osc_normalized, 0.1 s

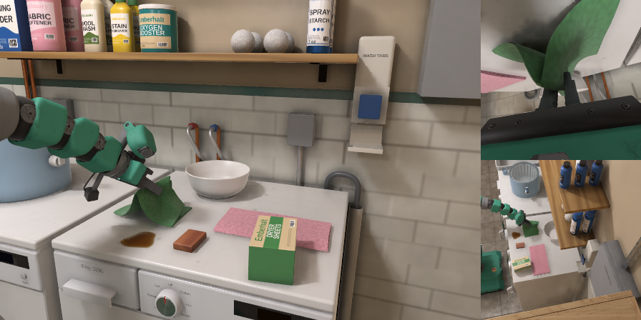R 614 -29 68, 71 -25 -66, 33 94 -1, 12. Camera -92 -495 374, 91 31 -27, 33 -95 2

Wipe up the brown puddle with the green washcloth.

[-0.051, -0.006, 0.000, 0.006, 0.002, -0.108, 0.86]
